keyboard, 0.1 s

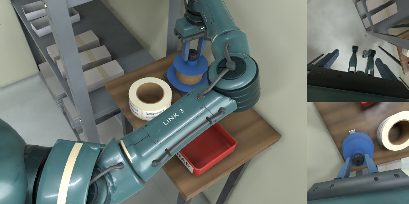R 122 597 660, 0 100 0, -89 0 -45, 41. L -428 443 598, 0 100 0, 99 0 -15, 110. Base. Camera 712, 1 78 62, 100 -1 0

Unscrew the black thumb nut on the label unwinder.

R> f1 e9 x40
